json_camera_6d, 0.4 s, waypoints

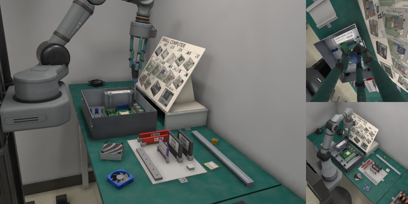R -80 -170 1197, -16 93 32, 74 -10 66, 34. Base. Camera 491, 5 -93 -35
{"arm": {"position": [-0.080, -0.170, 1.197], "rotation": [-0.652, -0.345, 0.675, 0.742, -0.103, 0.663], "gripper": 0.034}, "base": [0.000, 0.000, 0.000]}

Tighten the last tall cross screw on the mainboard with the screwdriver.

{"arm": {"position": [-0.086, -0.176, 1.170], "rotation": [-0.917, -0.244, 0.315, 0.376, -0.266, 0.888], "gripper": 0.000}, "base": [0.000, 0.000, 0.000]}
